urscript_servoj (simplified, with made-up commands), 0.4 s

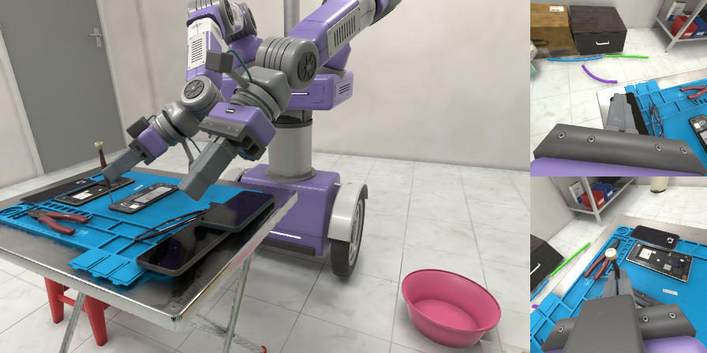R joints -19 92 -6 46 97 -66 -56, 664 -99 80, 49 -68 -54, -81 -59 0, 7. L joints 26 77 38 56 124 -15 -12, 753 169 121, 70 -31 -64, -40 -92 0, 0. Torso joints 11. Camera 1045 421 272, -84 -42 -35, -44 90 -4
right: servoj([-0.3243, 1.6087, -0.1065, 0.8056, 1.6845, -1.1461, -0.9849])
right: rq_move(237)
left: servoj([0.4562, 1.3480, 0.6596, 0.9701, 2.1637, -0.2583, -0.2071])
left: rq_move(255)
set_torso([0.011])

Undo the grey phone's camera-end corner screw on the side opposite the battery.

right: servoj([-0.3213, 1.6174, -0.1067, 0.7943, 1.6828, -1.1443, -0.9869])
right: rq_move(255)
